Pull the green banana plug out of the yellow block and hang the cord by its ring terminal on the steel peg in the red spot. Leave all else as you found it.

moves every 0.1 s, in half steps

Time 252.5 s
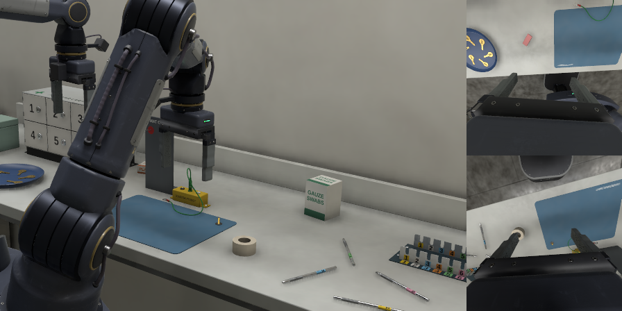C516 R480604582500600500427500568110e475522507 L414588627500600500574500432110e353518578

R500498497500500500460 L500498497
R499500507504496498460
R499502520510492498460
R498502534515486494500
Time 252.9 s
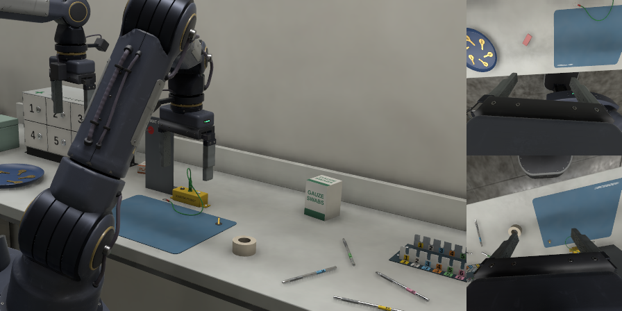C516 R480605585501600504424498565108e475522508 L414588627500600500574500432110e354518578

R499502548520480491500
R499504556526478490460
R499504558526476490460
R499504558526476490460
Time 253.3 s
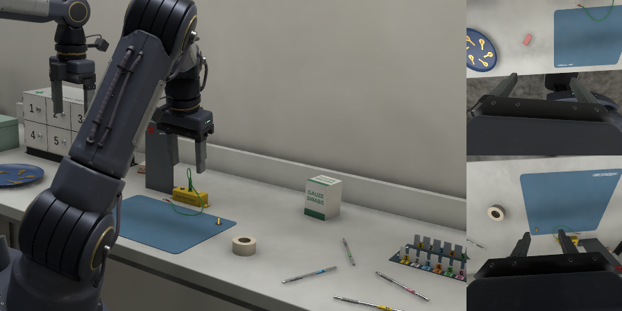C516 R480606597506597522414494550050e475523510 L414588627500600500574500432110e354518578

R498502560526476490500
R498502560526476490500
R497502557526476490500
R497502557526476490500
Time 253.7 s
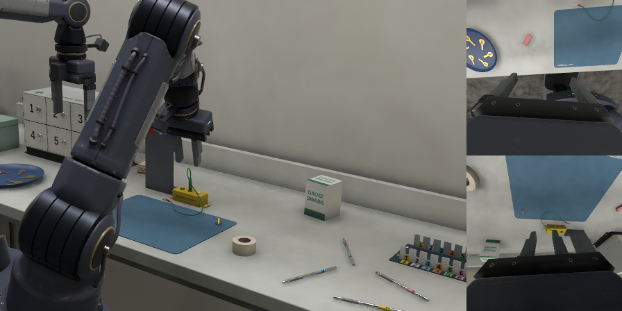C516 R480606610507591541406493533031e476524513 L414588627500600500574500432110e354518578

R497502557528476491500
R497502557529476490500
R496502556526476490500
R496500556526476490500
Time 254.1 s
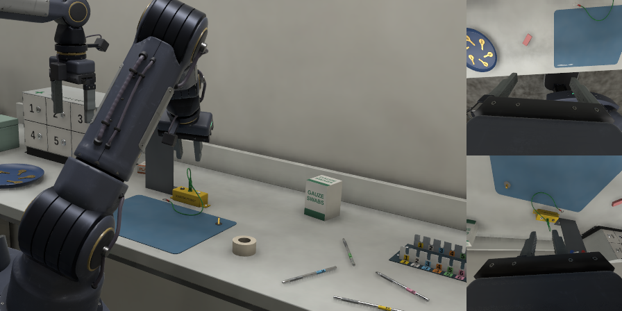C516 R479607623504581558401495514031e479527517 L414588627500600500574500432110e353518578

R496500556526478490500
R497500549522480492500
R497500539518484494500
R500498523514490496500
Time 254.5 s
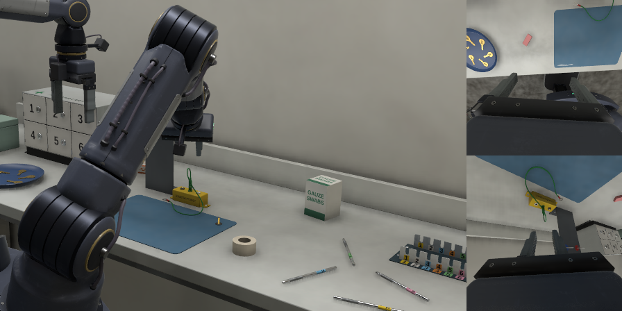C516 R479608633500572570400500501031e482531521 L414588627500600500574500432110e353518578

hold
R498498499
R498498499500500500500
hold
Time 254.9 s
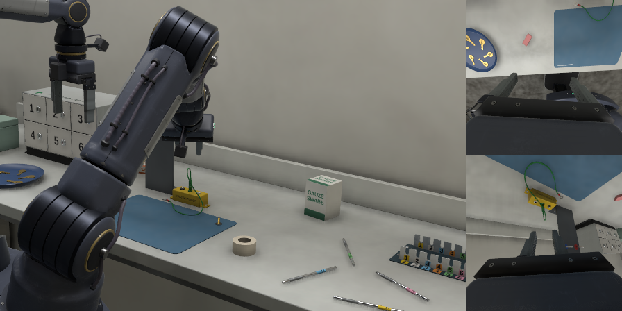C516 R478607634500570571400500499031e483532522 L414588627500600500574500432110e353518578

hold
hold
hold
R499498494
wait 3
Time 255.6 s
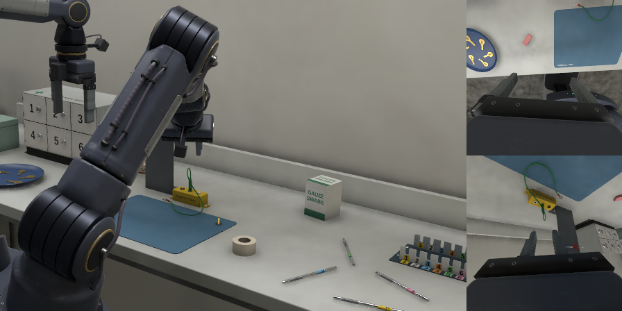C516 R478608633500571571400500500031e483532521 L414588627500600500574500432110e353518578

R499512502
R498528509
R499546514
R502556517
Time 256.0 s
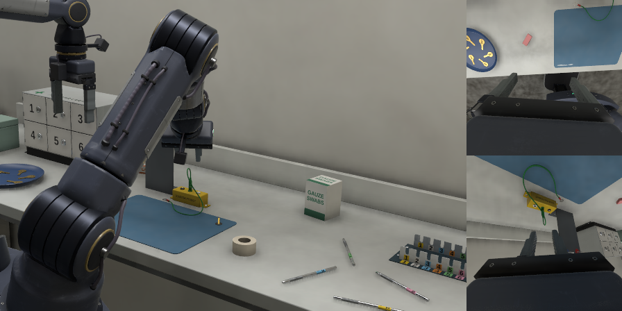C516 R478613635500571571400500499031e482534525 L414588627500600500574500432110e353518578

R500558518500498500500
R499556520
R501544521
R499536520
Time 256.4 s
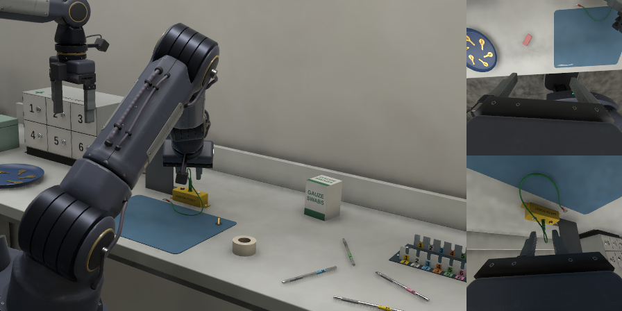C516 R478625640499571571400500499031e483540533 L414588627500600500574500432110e353518578

R499530520
R499524517
R500518516
R500514510
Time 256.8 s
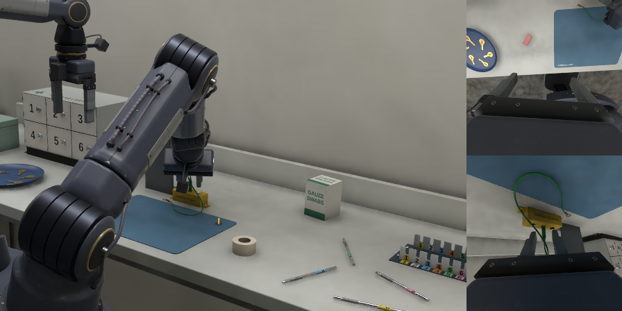C516 R478631645499571571400500499031e482544539 L414588627500600500574500432110e353518578

R499506504
hold
hold
R500498497500500500468
hold
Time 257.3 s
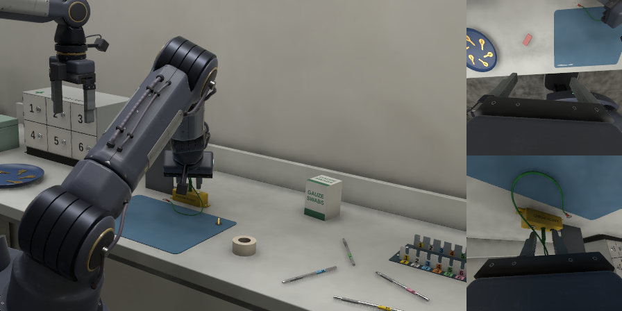C516 R478632645499571571400500499031e482545540 L414588627500600500574500432110e353518578

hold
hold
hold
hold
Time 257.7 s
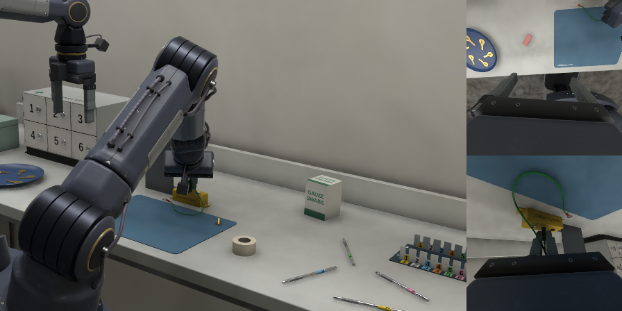C516 R478632645499571571400500499007e482545540 L414588627500600500574500432110e353518578

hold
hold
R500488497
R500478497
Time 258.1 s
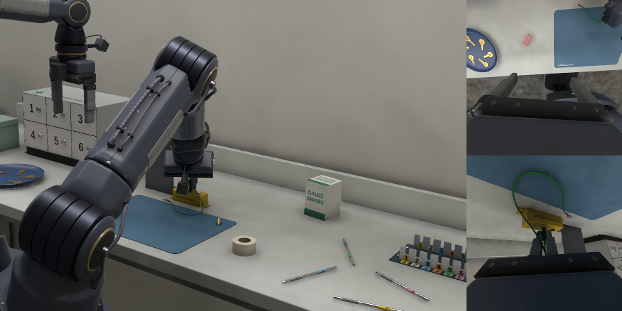C516 R478632646499571570400500499007e482545540 L414588627500600500574500432110e353518578

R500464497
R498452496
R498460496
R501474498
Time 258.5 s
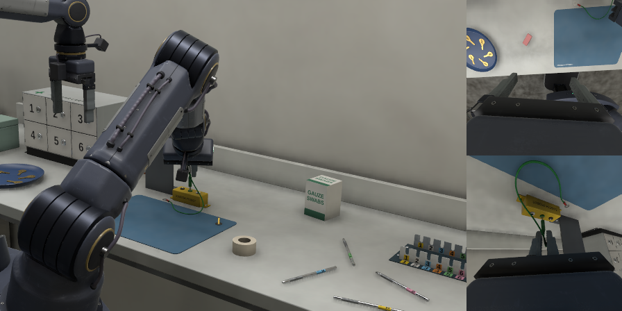C516 R478624645499571571400500498009e483542536 L414588627500600500574500432110e353518578

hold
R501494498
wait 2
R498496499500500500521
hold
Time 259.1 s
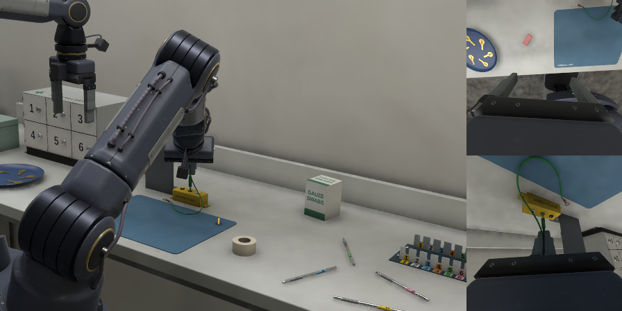C516 R478623645499571570400500499001e483542536 L414588627500600500574500432110e353518578

hold
hold
R500498497
hold
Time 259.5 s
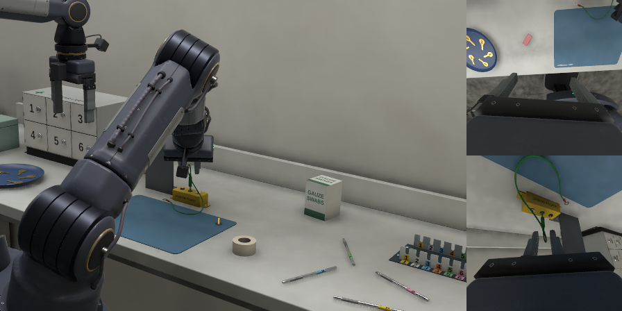C516 R478623646499571571400500498022e483542536 L414588627500600500574500432110e353518578

R501504496
R500510497
R500518497
R500522497
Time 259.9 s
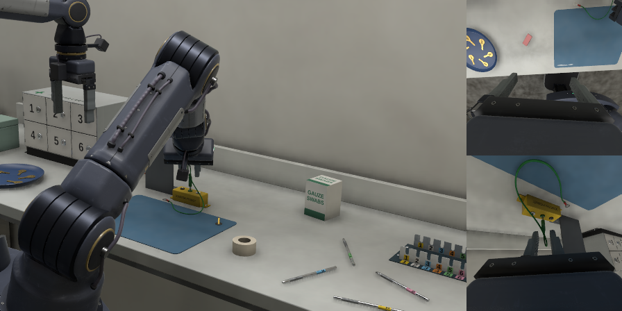C516 R478625645499571570400500499022e483543537 L414588627500600500574500432110e353518578

R500524497
R498520499
R498512499
R500504497
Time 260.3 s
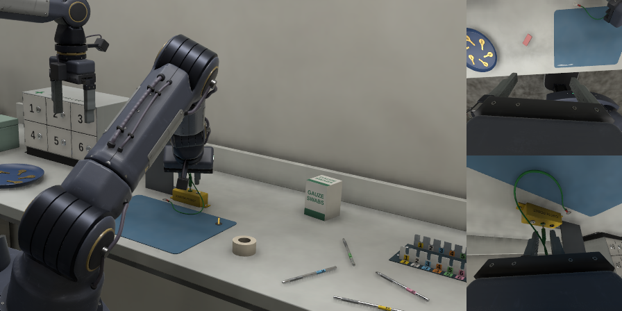C516 R478629646499571570400500499022e482544539 L414588627500600500574500432110e353518578

hold
hold
R500498497501500498478
hold
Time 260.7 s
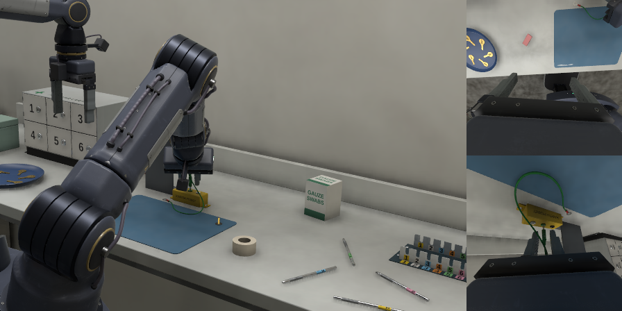C516 R478630645499571571400501498022e482544539 L414588627500600500574500432110e353518578

hold
hold
hold
hold
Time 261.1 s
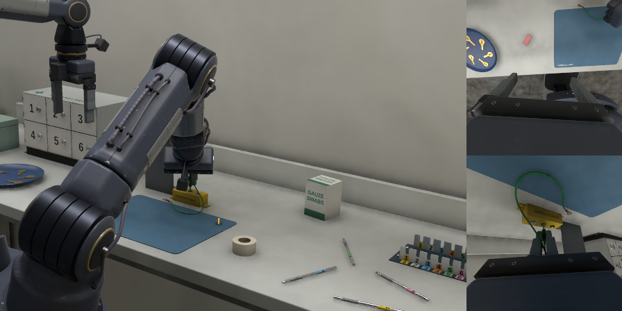C516 R478630645499571571400501499007e482544539 L414588627500600500574500432110e353518578

hold
hold
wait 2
R498494499
R498488499
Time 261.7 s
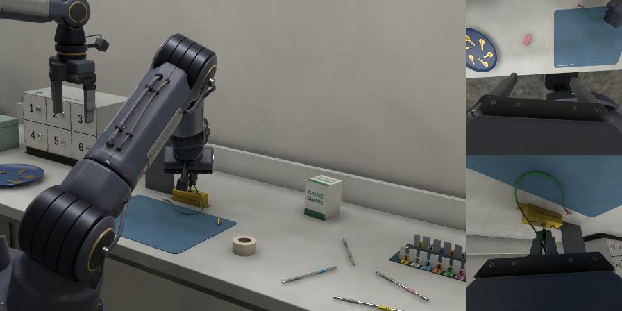C516 R478630645500571571400501499007e482544539 L414588627500600500574500432110e353518578

R498480499
R498474499502500501500
R500478497
R501478498
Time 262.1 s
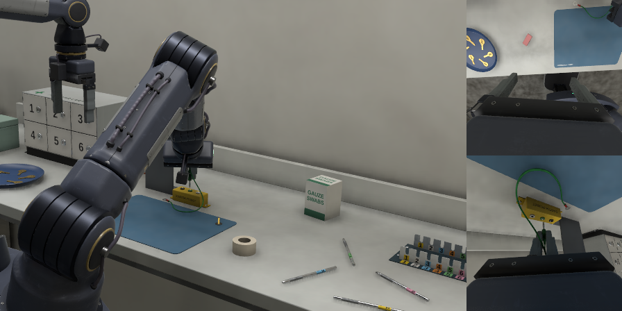C516 R478625645499571571400500499007e482543537 L414588627500600500574500432110e353518578

R500482497
R500486497
R500490497
hold
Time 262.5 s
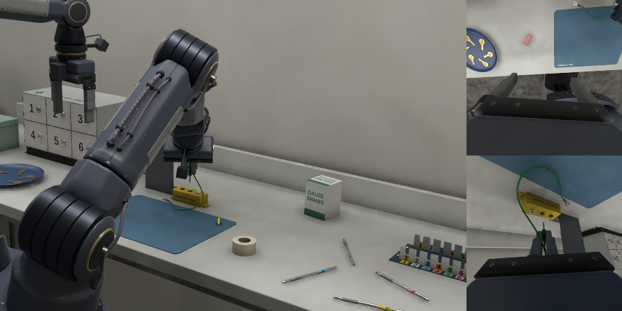C516 R478623645499571571400500499007e482542536 L414588627500600500574500432110e353518578

hold
hold
hold
hold
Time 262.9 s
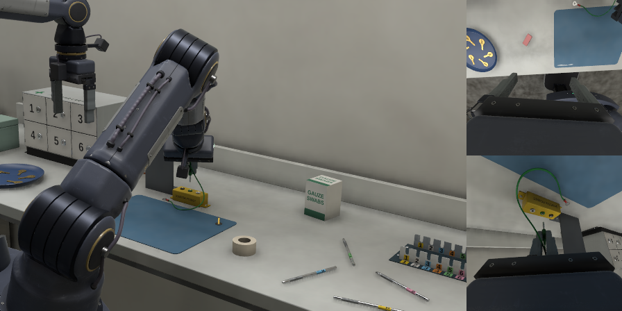C516 R478623645499571571400500499007e482542536 L414588627500600500574500432110e353518578

hold
R500494482495512503500
R499490463489526504500
R496484448483540505500
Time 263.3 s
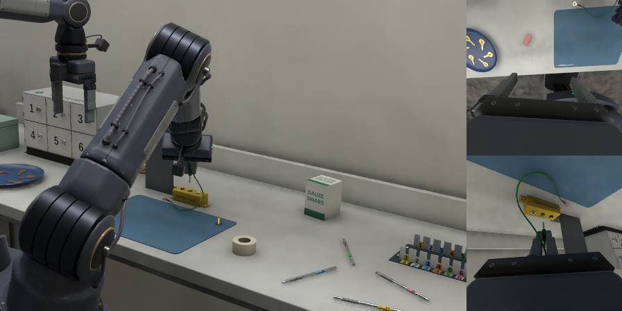C516 R478622642504573568400499507007e477538535 L414588627500600500574500432110e353518578

R498482439478550505500e418454487
R499480432475556508500e426462486
R500482428474558510500e436472487
R500486430476558511500e449480492
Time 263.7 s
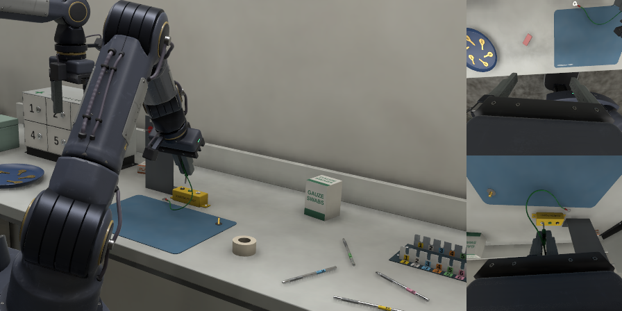C516 R478618629522584550411497545007e461529532 L414588627500600500574500432110e354518578

R499492435479558514500e463490495
R498498439482558516500e476494498
R497502441485560519500
R497504443486560520500
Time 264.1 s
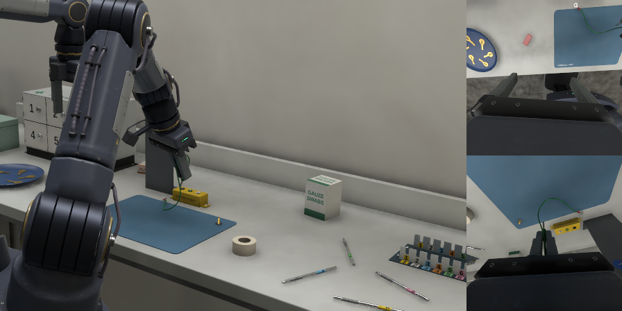C516 R477617616528592527438496579007e455527531 L414588627500600500574500432110e354518578

R497506446488558521500
R496506448488558521500
R494506447489558520500
R494510447492556519500
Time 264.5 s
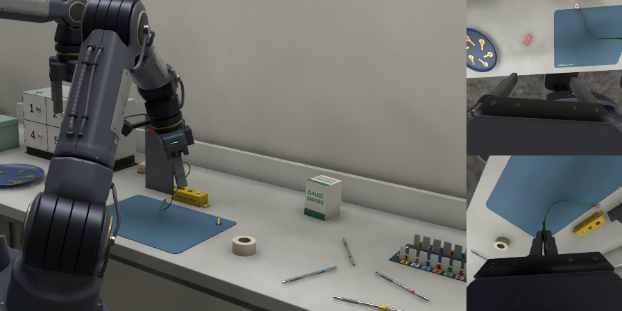C516 R476619605521597507478497597007e454527531 L414588627500600500574500432110e354518578

R493514448496556520500
R496518448501558521500
R496522448504560521500
R496524448506560521500
